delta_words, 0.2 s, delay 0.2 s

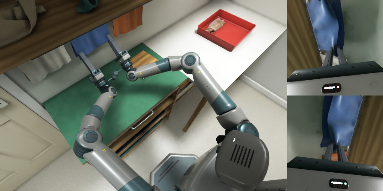R -202 615 773, -55 -58 61, 39 -82 -42, 18. L -339 632 647, -55 -57 61, -38 82 43, 18. Base. Camera 903, 0 85 52, 100 0 0

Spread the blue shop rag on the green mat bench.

R left 3 down 8 away 3 close 15 L left 3 down 7 away 3 tipaway 0 close 12 B500500500
